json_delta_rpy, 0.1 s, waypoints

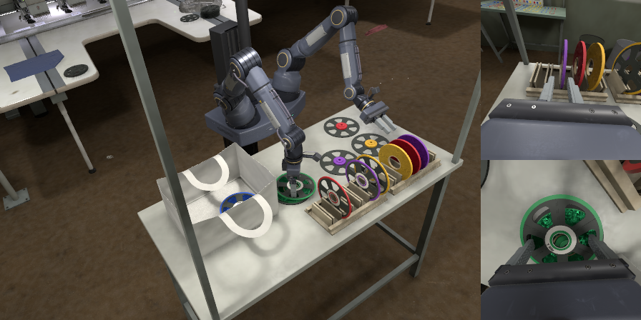R 492 -271 4, 0 1 -100, 61 -80 0, 109. L 647 137 107, 91 -16 -37, -17 -98 0, 26. Base. Camera 1232 -1085 1051, -62 47 -63, 67 73 -11

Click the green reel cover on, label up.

{"right": {"position": {"x": 0.0, "y": 0.0, "z": -2.0}, "rotation": {"roll": 0.0, "pitch": -0.1, "yaw": 0.0}, "grip": 0.80}, "left": {"position": {"x": 0.0, "y": -0.6, "z": 0.8}}, "base": {"forward": 0.0, "left": 0.8, "turn_left": 0.0}}
